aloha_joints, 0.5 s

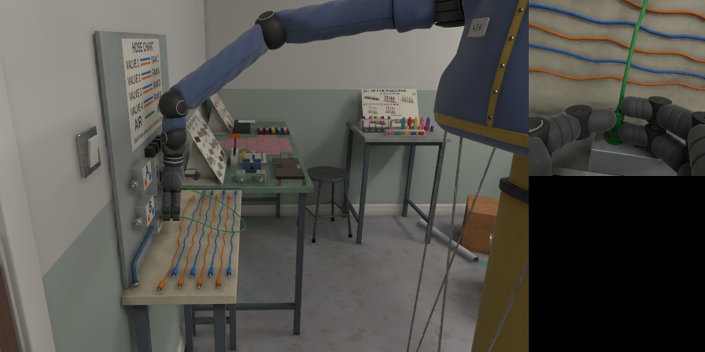R joints 83 43 -115 74 -56 -1 37, 875 -457 63, 8 0 -100, 8 100 0, 3, tips 0 -12 159, 15 13 160, -15 13 161. Torso joints 913. Base. Camera 870 772 606, -22 -92 -32, -97 23 1
[1.448, 0.756, -2.015, 1.288, -0.970, -0.010, 0.650, 0.02, 0.000, -0.012, 0.159, 0.015, 0.013, 0.160, -0.015, 0.013, 0.161, 0.913, 0.000, 0.000, 0.000]

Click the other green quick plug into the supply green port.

[1.446, 0.740, -2.012, 1.251, -0.971, 0.005, 0.636, 0.00, 0.000, 0.005, 0.147, 0.015, 0.000, 0.152, -0.015, -0.004, 0.151, 0.913, 0.000, 0.000, 0.000]
